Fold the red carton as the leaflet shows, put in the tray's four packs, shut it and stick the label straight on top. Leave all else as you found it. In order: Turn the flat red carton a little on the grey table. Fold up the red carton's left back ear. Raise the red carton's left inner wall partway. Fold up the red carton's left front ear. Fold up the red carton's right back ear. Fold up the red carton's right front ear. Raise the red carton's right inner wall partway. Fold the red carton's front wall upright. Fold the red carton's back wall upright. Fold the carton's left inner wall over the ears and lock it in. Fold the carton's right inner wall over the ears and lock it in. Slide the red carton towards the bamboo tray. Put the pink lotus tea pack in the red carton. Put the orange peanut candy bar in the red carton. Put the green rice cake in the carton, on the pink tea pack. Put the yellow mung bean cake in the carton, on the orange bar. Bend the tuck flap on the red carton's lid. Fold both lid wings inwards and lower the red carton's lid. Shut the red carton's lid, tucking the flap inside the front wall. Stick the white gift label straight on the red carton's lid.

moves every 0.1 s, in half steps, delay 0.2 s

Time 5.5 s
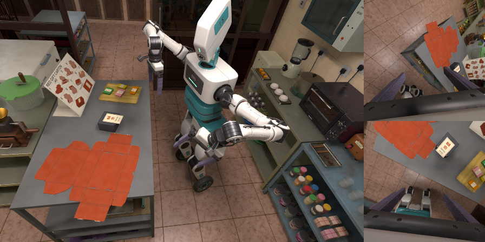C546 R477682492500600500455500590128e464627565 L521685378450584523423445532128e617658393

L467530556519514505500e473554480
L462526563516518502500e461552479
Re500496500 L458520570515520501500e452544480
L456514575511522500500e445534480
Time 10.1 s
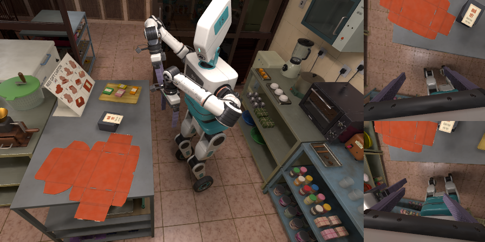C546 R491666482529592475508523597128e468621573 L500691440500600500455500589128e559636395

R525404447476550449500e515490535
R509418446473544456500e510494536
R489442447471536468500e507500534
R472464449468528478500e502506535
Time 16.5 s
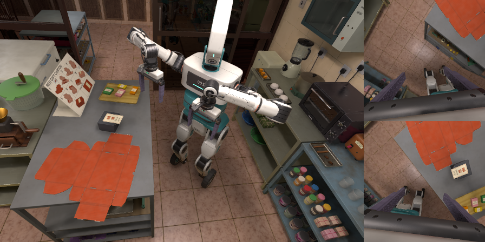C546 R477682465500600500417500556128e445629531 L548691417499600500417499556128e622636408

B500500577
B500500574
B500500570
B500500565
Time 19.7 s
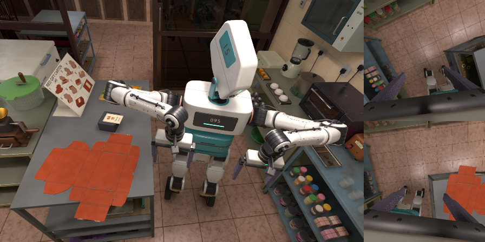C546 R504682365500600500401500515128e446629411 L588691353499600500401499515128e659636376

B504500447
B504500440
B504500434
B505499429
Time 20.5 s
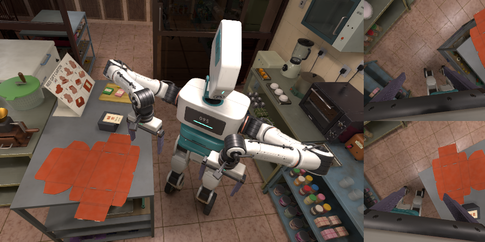C546 R473682389500600500414500551128e437629453 L546691346500600500414500551128e621636341

B506499420
B505499420
B505500422
B505500426
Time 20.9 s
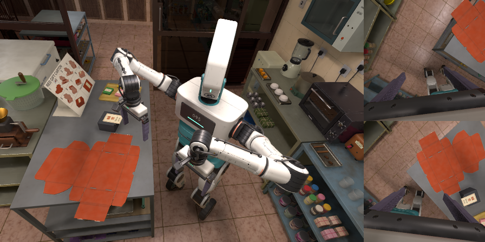C546 R460682410500600500429500570128e440629481 L520691350500600501430500571128e590636327

B504500430
B504500435
R500500500 B504500441
B504499448
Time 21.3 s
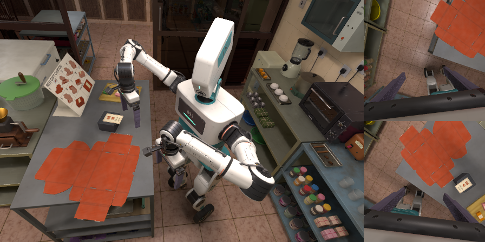C546 R453682431500600500446500584128e449629505 L498691359500600500446500584128e562636321

L501500498 B503499455
B502500463
B502500472
B501500481
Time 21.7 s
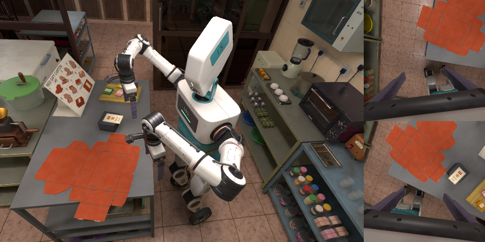C546 R450682445500600500458500591128e457629518 L485691368500600500459500591128e543636321

R499500497 L501500498500498500500 B500500490
R501500498
hold
hold
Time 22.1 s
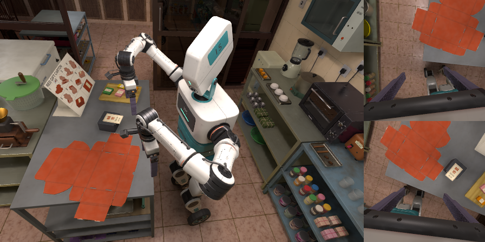C546 R450682449500600500462500592128e459629522 L483691370500600500462500592128e539636321

L500500500
hold
hold
R499536497499510504460 L466528481499510504460
R496570494499522508460 L433556463499522508460
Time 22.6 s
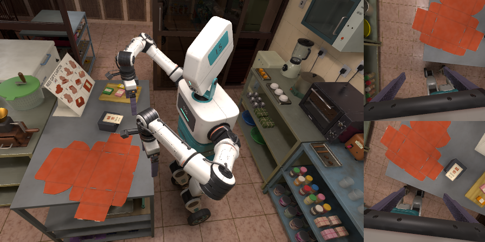C546 R450682448500600500462500592128e459629522 L483691370500600500461500592128e539636321

R493584495499526508460 L420570456499526508460
R496584494499524508500e492514504 L420568456498526510460e475534497
R498582495498524510460 L419566458498524512460e475532499
R498582495497524509460 L419566458498524512460e472536501
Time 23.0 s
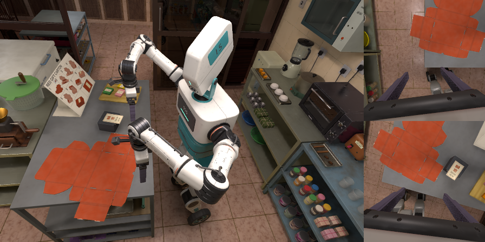C546 R449696447495600500476499597113e457633522 L469702363496600500476499597088e533643320

R496582494497524509460 L420568456498526512460e470540502
R495582496498524510460 L422568457496524511460e471538504
R496582499499522508460 L433570463497522509460e473538505
R497582501498518506460 L444572467499518508471e477536504
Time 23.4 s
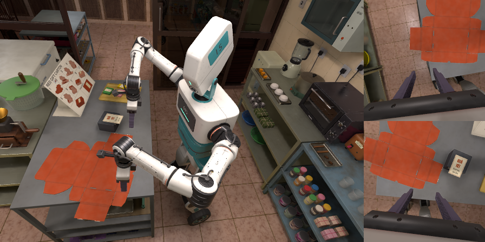C546 R449715446487599500495499600054e454636520 L452717353488599501495499600037e527652321

R498580506499512504475 L455572471499514508500
R500580511499508504500 L468574478498510506500
R501578515 L480578484
R502578518499502502500 L490580488499502502500
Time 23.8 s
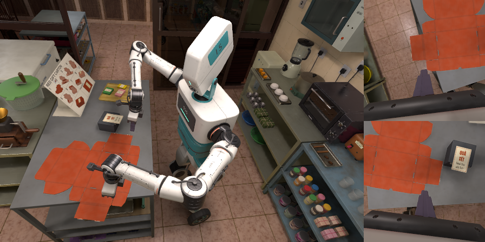C546 R448733447483599502507499600000e450642516 L441733347484599502507499600000e522660322

R501580520 L495578490
R501574520 L499572491e496532501
R502544513 L502546494e500514500
R501514504498500499500 L501516498
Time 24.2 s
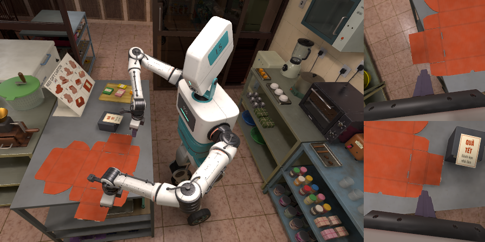C546 R448750451482598502508499600000e447651516 L439750344483599502509500600000e521668322

hold
hold
hold
hold
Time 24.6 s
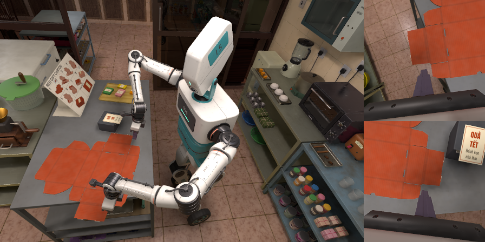C546 R449754452483598501508500600000e447653517 L439754344483599501509500600000e520669322

R501522504 L501522503
R502544507e491542501 L502544507
R502552507e491556507 L501552509
R500548506 L502548507
R501540504 L501542504
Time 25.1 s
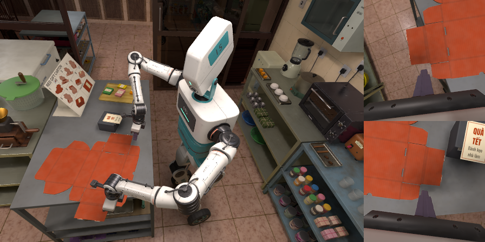C546 R449761453483599501508500600000e446660517 L439761345483599501509500600000e519672323

R499530502 L499532502
R499518502 L500518500
hold
hold
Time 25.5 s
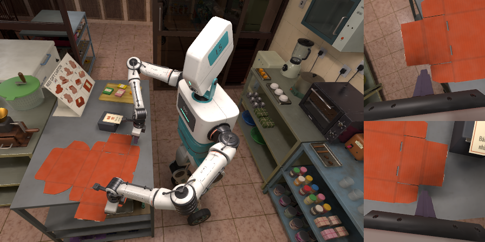C546 R449768454483598501508500600000e445664517 L439768345483599502509500600000e518676324

hold
R499502496 L501498504
R499500491 L501496509
R499498485 L500496513
